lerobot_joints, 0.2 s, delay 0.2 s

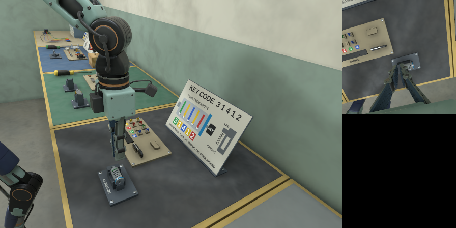R joints 18 48 10 81 -10 51 -35, 605 -123 86, 1 -1 -100, 50 -87 1, 8. Torso joints 388. Camera 698 -536 437, 7 87 -49, 100 -3 9
{"j1.pos": 18.4, "j2.pos": 48.2, "j3.pos": 10.2, "j4.pos": 80.8, "j5.pos": -10.0, "j6.pos": 51.3, "j7.pos": -35.1, "grip.pos": 6, "t1.pos": 387.8}

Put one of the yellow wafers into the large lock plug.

{"j1.pos": 11.3, "j2.pos": 46.6, "j3.pos": 10.2, "j4.pos": 83.2, "j5.pos": -9.7, "j6.pos": 50.8, "j7.pos": -27.7, "grip.pos": 7, "t1.pos": 387.8}
